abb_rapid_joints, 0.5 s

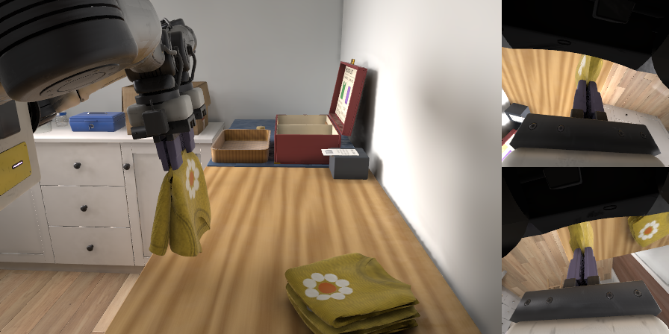R joints 115 25 -97 121 103 -83 12, 396 -40 237, 14 -1 -99, 98 -12 14, 3. L joints 113 30 -96 122 102 -84 -7, 410 65 237, 14 -1 -99, -98 13 -14, 3. Torso joints 342. Base. Camera 489 -681 427, 6 95 -31, 100 -7 -1
T_ROB_R: MoveAbsJ [114.8,24.6,-97.1,121.1,103.0,-82.9,11.8], vmax, fine, tool0;
T_ROB_R: g_MoveTo 3.4;
T_ROB_L: MoveAbsJ [112.8,29.8,-96.0,121.6,101.6,-83.8,-6.7], vmax, fine, tool0;
T_ROB_L: g_MoveTo 3.5;
Set_torso [341.6];
Set_base [0.0,0.0,0.0];

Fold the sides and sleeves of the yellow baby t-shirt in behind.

T_ROB_R: MoveAbsJ [114.8,24.7,-97.2,121.2,103.1,-83.0,11.9], vmax, fine, tool0;
T_ROB_R: g_MoveTo 0.0;
T_ROB_L: MoveAbsJ [112.8,29.7,-96.0,121.6,101.6,-83.7,-6.6], vmax, fine, tool0;
T_ROB_L: g_MoveTo 0.0;
Set_base [20.5,147.2,-3.2];
